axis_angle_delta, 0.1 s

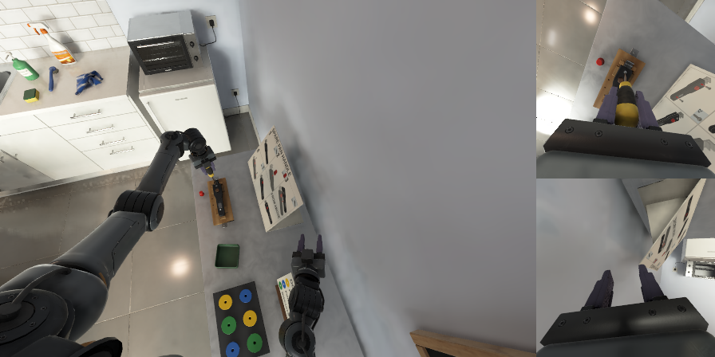R 436 -14 299, 87 19 -46, -35 89 -29, 46. L 540 513 197, 2 -1 -100, 87 -48 2, 30. Base. Camera 218 32 1011, 44 24 -87, 48 -88 0

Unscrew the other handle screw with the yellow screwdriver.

right position: 0.0 0.0 0.0
left position: 0.1 0.0 -1.0; rotation: 0.00 0.00 1.00 1.0; gripper: 0.0
base: 0.0 0.0 0.0
